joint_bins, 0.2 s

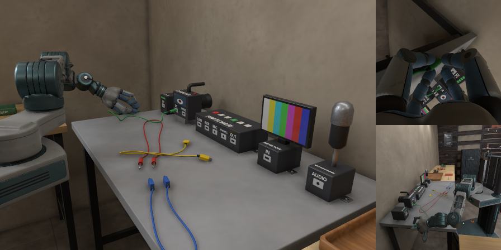R joints -30 -20 79 46 73 28 49, 722 250 17, 61 -59 -54, 27 -48 83, 22, tips 0 -21 158, 20 0 157, 0 20 157, -20 0 157. Torso joints 532. Base. Camera -237 -788 391, 76 57 -31, 60 -80 0

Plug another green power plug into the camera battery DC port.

101 162 150 90 140 127 95 35 128 128 128 128 128 128 128 128 128 128 128 128 128 128 128 128
